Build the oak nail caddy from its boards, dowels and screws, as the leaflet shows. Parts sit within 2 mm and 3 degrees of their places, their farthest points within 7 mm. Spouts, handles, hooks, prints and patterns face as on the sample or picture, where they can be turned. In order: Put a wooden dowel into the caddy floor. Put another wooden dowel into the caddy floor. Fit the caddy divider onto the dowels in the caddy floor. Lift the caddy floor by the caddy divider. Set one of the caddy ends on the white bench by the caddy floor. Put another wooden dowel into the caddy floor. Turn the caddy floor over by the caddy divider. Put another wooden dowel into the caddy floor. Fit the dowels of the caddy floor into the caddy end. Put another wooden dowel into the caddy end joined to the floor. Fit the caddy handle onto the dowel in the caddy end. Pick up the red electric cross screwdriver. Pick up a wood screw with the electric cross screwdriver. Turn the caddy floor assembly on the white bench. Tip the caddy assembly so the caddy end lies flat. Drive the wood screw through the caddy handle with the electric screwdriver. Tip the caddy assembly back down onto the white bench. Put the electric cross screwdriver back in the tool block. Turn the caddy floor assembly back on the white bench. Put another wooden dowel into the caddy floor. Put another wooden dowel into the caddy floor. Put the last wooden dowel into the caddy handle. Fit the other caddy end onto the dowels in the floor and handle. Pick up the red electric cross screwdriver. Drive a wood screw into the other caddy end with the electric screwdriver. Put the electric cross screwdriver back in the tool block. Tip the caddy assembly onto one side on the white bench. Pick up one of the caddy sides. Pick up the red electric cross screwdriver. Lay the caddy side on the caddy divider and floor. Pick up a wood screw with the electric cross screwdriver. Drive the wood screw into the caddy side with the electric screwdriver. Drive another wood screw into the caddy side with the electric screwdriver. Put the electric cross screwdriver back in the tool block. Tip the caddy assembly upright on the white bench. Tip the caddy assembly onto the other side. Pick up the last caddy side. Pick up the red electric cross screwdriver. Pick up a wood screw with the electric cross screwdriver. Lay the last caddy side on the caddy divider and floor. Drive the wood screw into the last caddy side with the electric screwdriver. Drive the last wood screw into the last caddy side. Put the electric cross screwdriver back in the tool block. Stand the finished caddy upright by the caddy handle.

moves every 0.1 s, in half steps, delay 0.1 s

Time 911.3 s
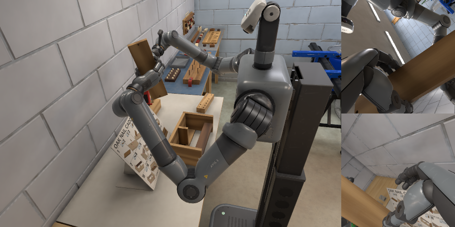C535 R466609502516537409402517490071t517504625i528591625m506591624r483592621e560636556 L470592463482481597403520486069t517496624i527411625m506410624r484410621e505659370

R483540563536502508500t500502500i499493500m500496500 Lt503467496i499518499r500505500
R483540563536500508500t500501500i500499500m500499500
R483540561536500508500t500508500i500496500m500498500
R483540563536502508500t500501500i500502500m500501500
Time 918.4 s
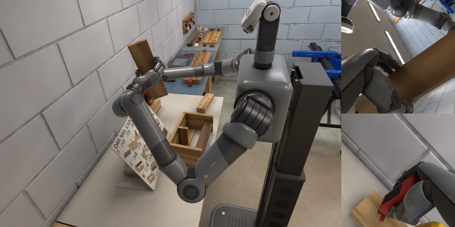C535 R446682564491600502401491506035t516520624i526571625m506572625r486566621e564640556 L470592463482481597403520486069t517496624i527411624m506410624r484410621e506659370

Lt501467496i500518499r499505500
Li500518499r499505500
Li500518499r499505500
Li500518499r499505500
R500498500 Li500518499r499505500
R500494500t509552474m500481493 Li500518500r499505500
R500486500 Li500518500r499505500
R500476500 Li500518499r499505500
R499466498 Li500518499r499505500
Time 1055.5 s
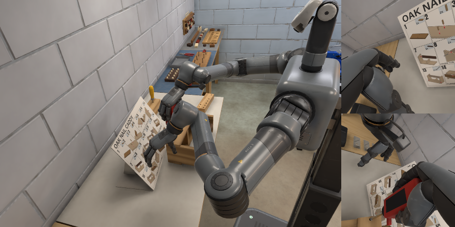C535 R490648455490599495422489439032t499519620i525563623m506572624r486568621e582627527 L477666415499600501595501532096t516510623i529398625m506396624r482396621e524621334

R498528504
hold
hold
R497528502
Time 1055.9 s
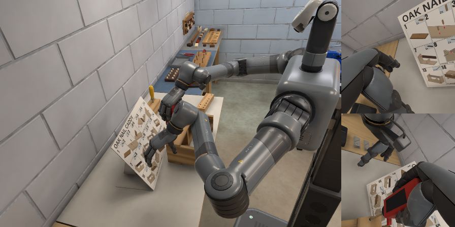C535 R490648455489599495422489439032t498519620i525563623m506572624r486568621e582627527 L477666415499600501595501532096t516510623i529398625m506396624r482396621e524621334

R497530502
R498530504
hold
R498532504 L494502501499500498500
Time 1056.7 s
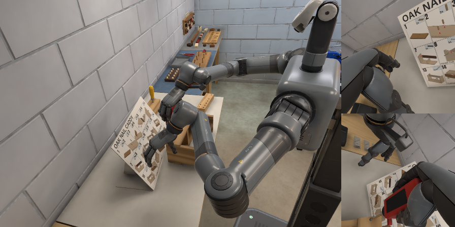C535 R490649455489599495422488439032t497519620i525563623m506572624r486568621e582627527 L477666415499600500595500532096t516510623i529398625m506396624r482396621e524622334

hold
hold
R496534505
hold
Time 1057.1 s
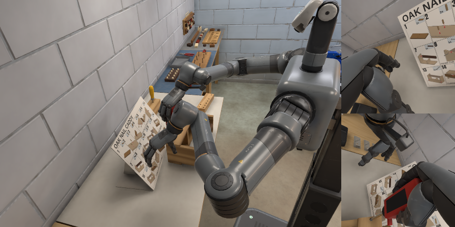C535 R490649455489599495422488439032t497519620i525562623m506572624r485569621e582626527 L477666415499600500595500532096t516510623i529398625m506396624r482396621e524622334

hold
hold
hold
hold
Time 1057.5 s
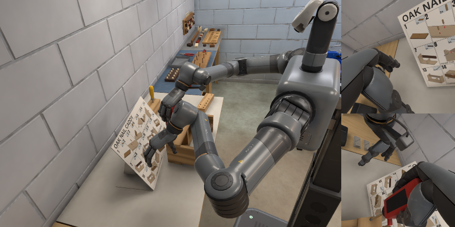C535 R490649455489599495422488439031t497519620i525562623m506572624r485569621e582627527 L477666415499600500595500532096t516510623i529398625m506396624r482396621e524622334

hold
hold
hold
hold
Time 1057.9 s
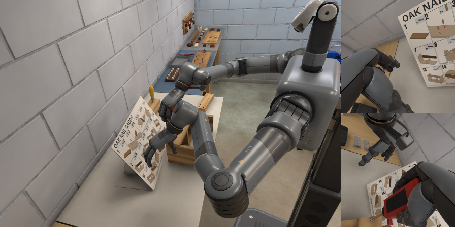C535 R490649455489599495422488439031t497519620i525562623m506572624r485569621e582627527 L477666415499600500595500532096t516510623i529398625m506396624r482396621e524622334

hold
hold
R499530506
hold
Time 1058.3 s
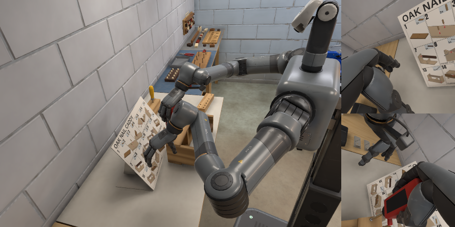C535 R490649455489599495422488439031t497519620i525562623m506572624r485569621e582627527 L477666415499600500595500532096t516510623i529398625m506396624r482396621e524622334

L497504502
hold
hold
hold
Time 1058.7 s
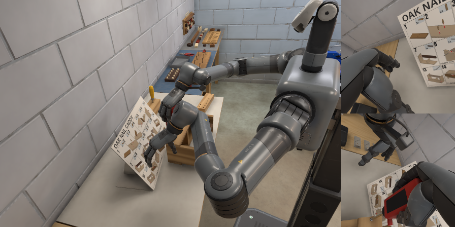C535 R490649455489599495422488439031t497519620i525562623m506572624r485569621e582627527 L477666415499600500595500532096t516510623i529398625m506396624r482396621e524622334

hold
hold
hold
hold
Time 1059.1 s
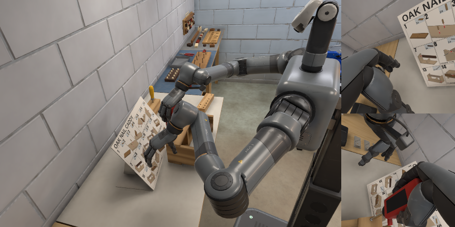C535 R490650455489599495422488439031t497519620i525562623m506572624r485569621e582627527 L477666415499600500595500532096t516510623i529398625m506396624r482396621e524622334

hold
hold
hold
hold
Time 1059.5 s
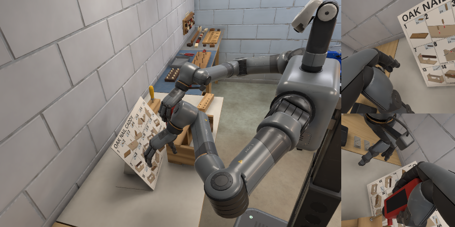C535 R490650455489599495422488439031t497519620i525562623m506572624r485569621e582627527 L477666415499600500595500532096t516510623i529398625m506396624r482396621e524622334

hold
hold
hold
hold
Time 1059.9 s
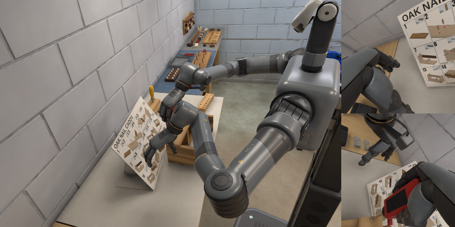C535 R490650455489599495422488439031t497519620i525562623m506572624r485569621e582627527 L477666415499600500595500532096t516510623i529398625m506396624r482396621e524622334

hold
hold
hold
hold
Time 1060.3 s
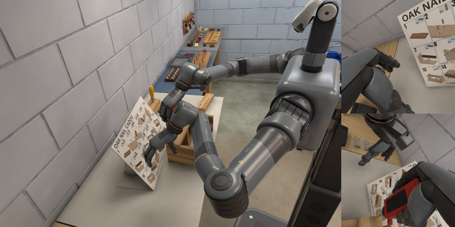C535 R490650455489599495422488439031t497519620i525562623m506572624r485569621e582627527 L477666415499600500595500532096t516510623i529398625m506396624r482396621e524622334

hold
R498530504
hold
R498532504
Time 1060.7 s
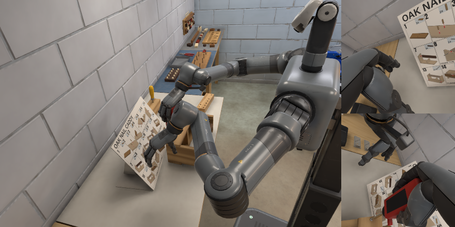C535 R490650455489599495422488439031t497519620i525562623m506572624r485569621e582627527 L477666415499600500595500532096t516510623i529398625m506396624r482396621e524622334

hold
R497532507
R497534507
hold
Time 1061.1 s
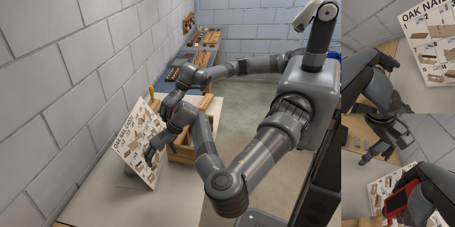C535 R490650455489599495422488439031t496519620i525562623m506572624r485569621e582627527 L477666415499600500595500532096t516510623i529398625m506396624r482396621e524622334

hold
R497536507
hold
hold
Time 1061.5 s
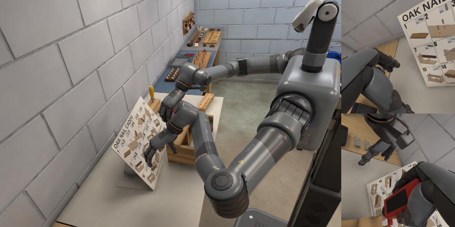C535 R490650455489599495422488438031t496519620i525562623m506572624r485569621e582627527 L477666415499600500595501532096t516510623i529398625m506396624r482396621e524622334

hold
hold
hold
hold
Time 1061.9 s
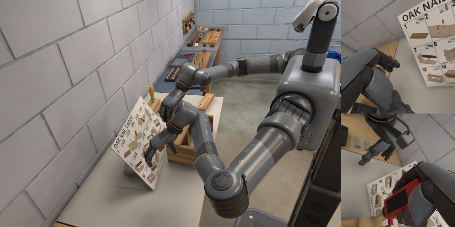C535 R490650455489599495422488438031t495519620i525562623m506572624r485569621e582627527 L477666415499600500595500532096t516510623i529398625m506396624r482396621e524622334

hold
hold
hold
hold
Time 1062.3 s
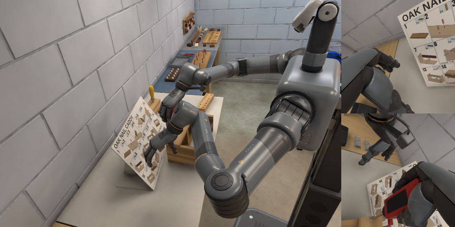C535 R490650455489599495422488438031t495519620i525562623m506572624r485569621e582627527 L477666415499600500595500532096t516510623i529398625m506396624r482396621e524622334

hold
hold
hold
hold
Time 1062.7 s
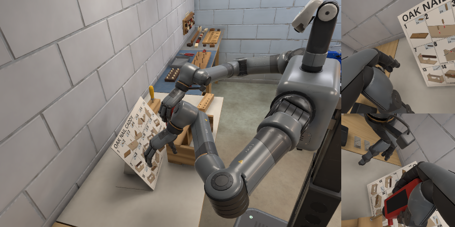C535 R490650455489599495422488438031t495519620i525562623m506572624r485569621e582627527 L477666415499600500595500532096t516510623i529398625m506396624r482396621e524622334

hold
hold
hold
hold
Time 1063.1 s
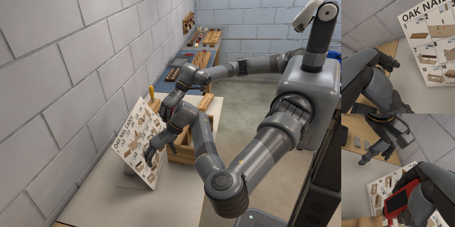C535 R490650455489599495422488438031t495519620i525562622m506572624r485569621e582627527 L477666415499600500595500532096t516510623i529398625m506396624r482396621e524622334

hold
R498530504
R498524504500504496500
R499512503
R499498503501502497500
R500482500r501492497
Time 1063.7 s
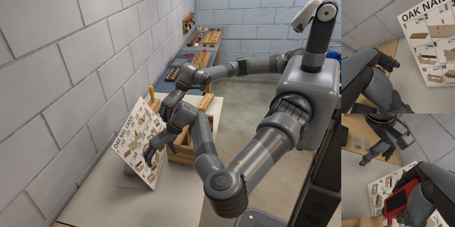C535 R491650455490599495422489438032t499519621i525563623m506572625r486568621e582627527 L477667415500600500595500532096t516510623i529398625m506396624r482396621e524622334

R500462500501502502500
R501440497t518553477i498474488r501493498
R502428496
R501416497t515553477r500495499
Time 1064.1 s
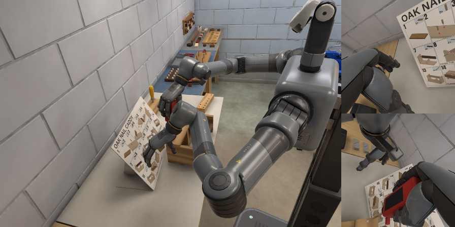C535 R491639455489599495422488439033t503519621i525565624m506572625r486567621e580622527 L477666415500600500595500532096t516510623i529398625m506396624r482396621e524622334

R500408500
R499400498
R499398498t516552478r501493498
R501404497
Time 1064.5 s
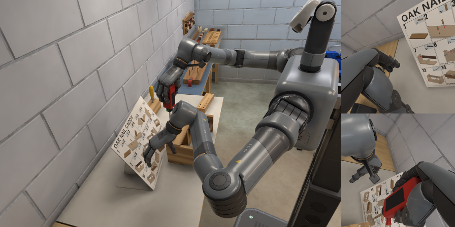C535 R490621455489599495422488439033t501519621i525565624m506573625r486568621e577614526 L477667415500600500595500532096t516510623i529398625m506396624r482396621e524622334

R502418499
R500442500
R500466500t517551478
R500484500 L500500500
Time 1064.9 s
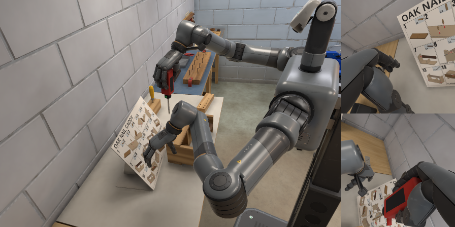C535 R490605454489599495422489439032t499519620i525564624m506573625r486568621e574604523 L477667415500600500595500532096t516510623i529398625m506396624r482396621e524622334

hold
hold
Rt518550479
hold
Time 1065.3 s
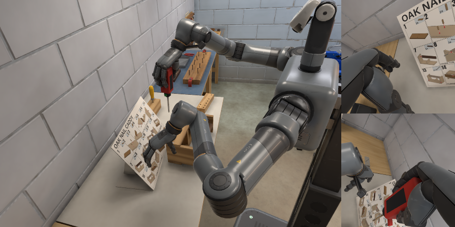C535 R490605455489599495422488439032t497520620i525563623m506573625r485569621e574604523 L477667415500600500595500532096t516510623i529398625m506396624r482396621e524622334

hold
hold
hold
hold
B504500504
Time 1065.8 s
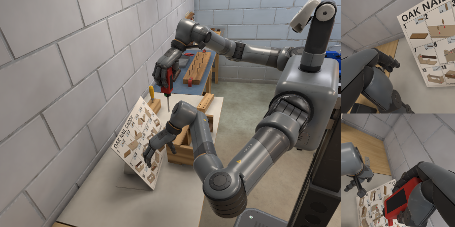C535 R490605455489599495422488439031t496520620i525563623m506573625r485569621e574604523 L477667415500600500595500532096t516510623i529398625m506396624r482396621e524622334

B514500515
R499500503500498500500 B529501531
R490504503e502494503 L492504502 B542502548
L487508501 B550503558
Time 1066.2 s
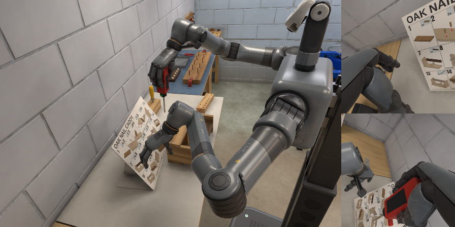C535 R480604451489599494427488433031t496520620i525563623m506573625r485569621e557603526 L469666411499600500592501538096t516510623i529398625m506396624r482396621e521621333

R485504497 B553504560
B551504557
B544503548
B532502534
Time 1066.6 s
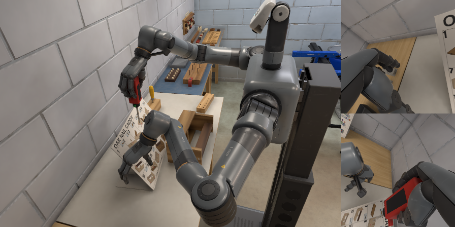C535 R455605437491599493439489422031t496520620i525563623m506573625r485569621e521603523 L451667395500600500585500553096t516510623i529398625m506396624r482396621e517621328

R513492502 B518502518
R512492505 L509494503
R512492505 L509494504
R511494503
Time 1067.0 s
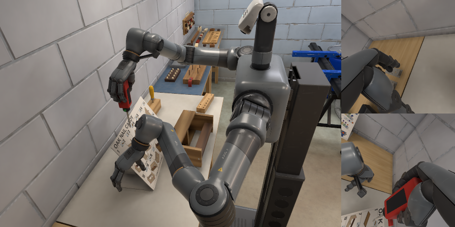C535 R451605434491599492442489420031t496520620i525563623m506573625r485569621e514603523 L449667392500600500583500556096t516510623i529398625m506396624r482396621e516622327

hold
hold
hold
hold
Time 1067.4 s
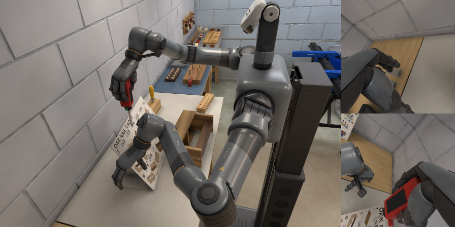C535 R452605434491599492441488420031t496520620i525563623m506573625r485569621e515603523 L449667393500600500583500555096t516510623i529398625m506396624r482396621e516622327

hold
hold
R496498509500504500500 B500500500
R487502520500508500500
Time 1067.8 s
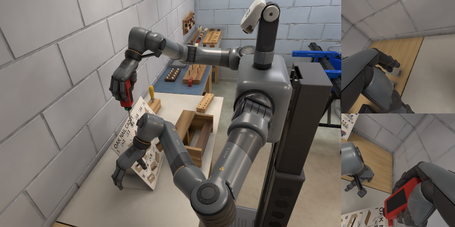C535 R452605435491599492441488420031t496520620i525563623m506573625r485569621e515603523 L449666393500600500583500555096t516510623i529398625m506396624r482396621e516622327

R474506539500514500500
R464510556500518500500
R459512574500524500500
R458516583498528501500
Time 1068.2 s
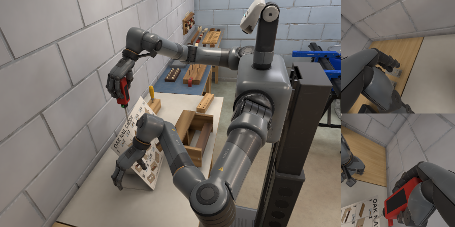C535 R445607444491599493432489428031t496520620i525563623m506573625r485569621e516604526 L449667393500600500583500555096t516510623i529398625m506396624r482396621e516622327

R457518588499530502500
R461522588500530500500
R468524589500528500500
R472526590500528500500
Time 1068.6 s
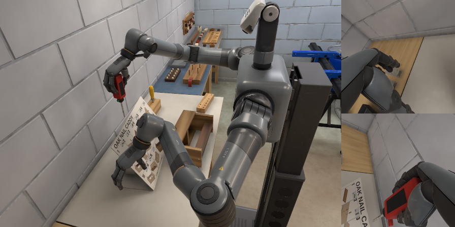C535 R436612464489599494418488445031t496520620i525563623m506573625r485569621e520607533 L449667393500600500583500555096t516510623i529398625m506396624r482396621e516622327

R477528590500530500500
R479530592501530502500
R485532590501530502500e531512535
R489532591500530500500
